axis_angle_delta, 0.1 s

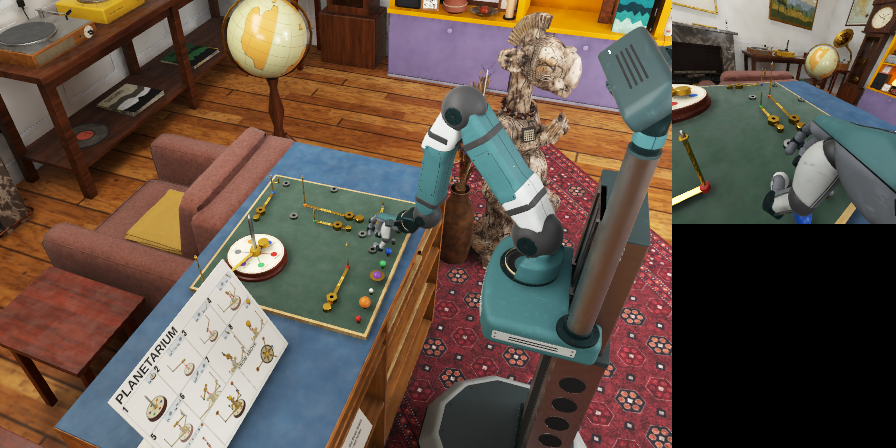R 503 -121 55, 43 31 -85, 58 -82 0, 21, tips 16 22 106, 17 72 107, 7 43 74. Base. Camera 123 1086 1241, 28 -70 -66, -94 -34 -4

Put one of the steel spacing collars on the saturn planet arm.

position: 0.0 0.0 -1.2; rotation: 0.64 -0.03 0.77 0.1; gripper: 2.1; thumb: 0.0 0.0 0.0; index: -0.1 0.0 0.0; middle: 0.0 0.0 0.0
base: 0.0 0.0 0.0
